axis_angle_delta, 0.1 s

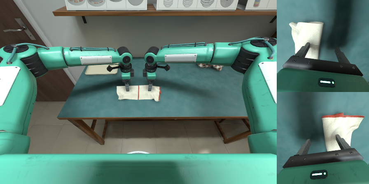R 599 -73 809, 0 0 -100, -100 -2 0, 89. L 596 69 809, 0 -1 -100, 100 3 0, 90. Base. Head 0 50. Camera 132 0 1285, 64 0 -77, 0 -100 0

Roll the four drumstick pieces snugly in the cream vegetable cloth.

right position: 0.3 0.0 -0.1; rotation: 0.03 -0.99 -0.16 0.2
left position: 0.3 0.0 -0.2; rotation: -0.06 -1.00 -0.06 0.4; gripper: 9.0
head: 0.0 -0.1
